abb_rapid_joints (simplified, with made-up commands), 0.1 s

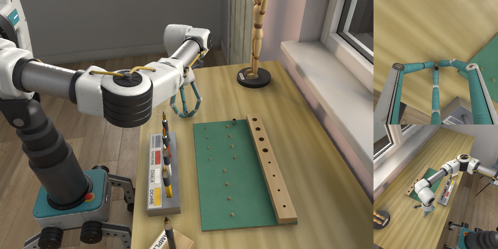R joints 84 26 -88 88 -101 86 -32, 546 -13 753, 0 0 -100, 7 -100 0, 11, tips 0 -11 199, 12 7 199, -11 6 199. Torso joints 265. Base. Camera 499 -843 1411, 4 76 -65, 99 -12 -8
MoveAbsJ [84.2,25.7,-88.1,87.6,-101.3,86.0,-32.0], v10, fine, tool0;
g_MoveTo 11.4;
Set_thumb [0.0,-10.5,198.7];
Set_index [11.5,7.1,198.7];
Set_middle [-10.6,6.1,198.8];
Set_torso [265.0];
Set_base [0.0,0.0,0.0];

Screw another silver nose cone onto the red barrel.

MoveAbsJ [84.0,25.8,-88.2,87.5,-101.4,85.9,-32.1], v20, fine, tool0;
g_MoveTo 0.0;
Set_thumb [0.0,-2.5,196.0];
Set_index [1.5,1.4,194.9];
Set_middle [0.4,-0.8,194.8];
